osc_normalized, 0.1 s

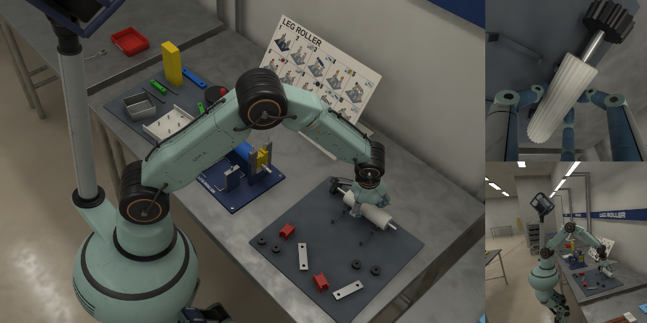R 496 -298 894, 25 1 -97, 97 6 25, 37, tips 0 -37 146, 16 15 141, -16 15 142. Base. Camera -339 -729 2076, 43 50 -75, 76 -65 0

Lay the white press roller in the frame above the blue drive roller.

[0.000, 0.000, 0.000, 0.000, 0.000, 0.000, 0.72, 0.000, 0.000, 0.000, 0.000, 0.000, 0.000, 0.000, 0.000, 0.000, 0.000, 0.000, 0.000]
